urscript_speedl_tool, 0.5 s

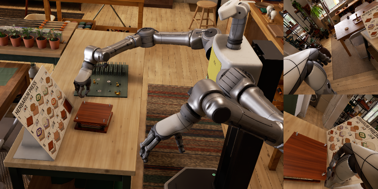R -255 994 1459, -1 100 0, -48 0 -87, 5, tips 17 36 122, 19 66 124, 7 48 70, -11 45 62. L 104 699 743, 0 100 1, 97 0 26, 104, tips 9 10 133, 25 -112 135, 6 -113 135, -11 -113 131. Base. Camera 1107, 3 55 83, 100 -6 0

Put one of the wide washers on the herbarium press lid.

speedl(in_tool([-0.001, -0.001, 0.056, 0.00, 0.00, 0.00]), a=5) # right
rq_move(255) # right
set_thumb([0.000, 0.000, 0.000]) # right
set_index([0.000, 0.000, 0.000]) # right
set_middle([0.000, 0.000, 0.000]) # right
set_ring([0.000, 0.000, 0.000]) # right
speedl(in_tool([0.000, 0.000, 0.000, 0.00, 0.00, 0.00]), a=5) # left
rq_move(0) # left
set_thumb([0.000, 0.000, 0.000]) # left
set_index([0.000, 0.000, 0.000]) # left
set_middle([0.000, 0.000, 0.000]) # left
set_ring([0.000, 0.000, 0.000]) # left
set_base([0.000, 0.000, 0.000])
